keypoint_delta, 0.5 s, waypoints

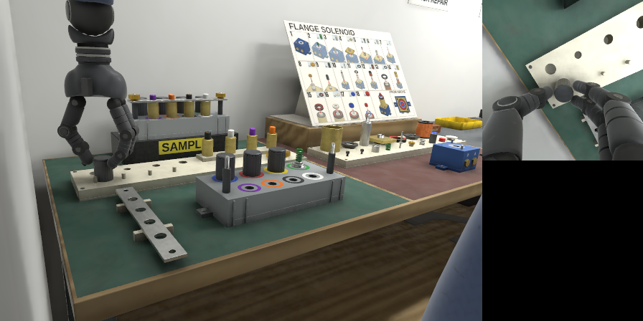R -270 197 661, 0 100 0, 100 0 2, 33, tips 0 -28 176, 15 27 178, -15 27 178. Base. Camera 268, 1 28 96, 100 -4 0

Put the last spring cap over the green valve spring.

R500499499520500503481500501t500506499i500495500m500495500 B501500500
